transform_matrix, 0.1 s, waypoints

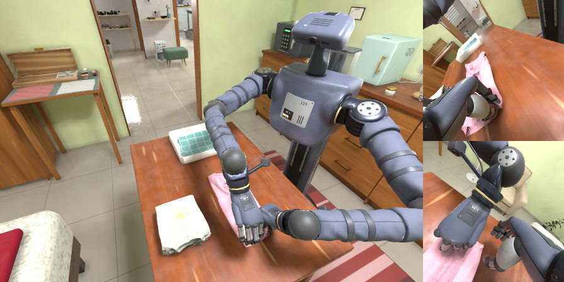R 556 178 90, -2 -4 -100, 26 96 -5, 48, tips 15 15 124, 21 79 125, 4 78 125, -13 79 122, -28 81 109. L 459 194 16, -1 -4 -100, 27 96 -4, 0, tips 13 -41 124, 22 -50 126, 4 -53 124, -13 -47 122, -27 -49 109. Base. Camera 858 382 679, -49 -63 -60, -79 62 0
right matrix: -0.964 0.265 -0.019 0.556 0.265 0.963 -0.044 0.178 0.007 -0.048 -0.999 0.090; gripper: 0.048; thumb: 0.015 0.015 0.124; index: 0.021 0.079 0.125; middle: 0.004 0.078 0.125; ring: -0.013 0.079 0.122; little: -0.028 0.081 0.109
left matrix: -0.964 0.267 -0.008 0.459 0.267 0.963 -0.039 0.194 -0.003 -0.040 -0.999 0.016; gripper: 0.000; thumb: 0.013 -0.041 0.124; index: 0.022 -0.050 0.126; middle: 0.004 -0.053 0.124; ring: -0.013 -0.047 0.122; little: -0.027 -0.049 0.109
base: 0.000 0.000 0.000

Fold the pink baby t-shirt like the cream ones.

right matrix: -0.964 0.267 -0.015 0.559 0.267 0.963 -0.045 0.187 0.002 -0.047 -0.999 0.038; index: 0.021 0.078 0.126; middle: 0.004 0.079 0.125
left matrix: -0.964 0.266 -0.011 0.460 0.266 0.963 -0.037 0.195 0.001 -0.039 -0.999 0.013; thumb: 0.020 -0.077 0.104; index: 0.018 -0.028 0.115; middle: 0.005 -0.044 0.120; little: -0.028 -0.049 0.109
base: 0.000 0.000 0.001
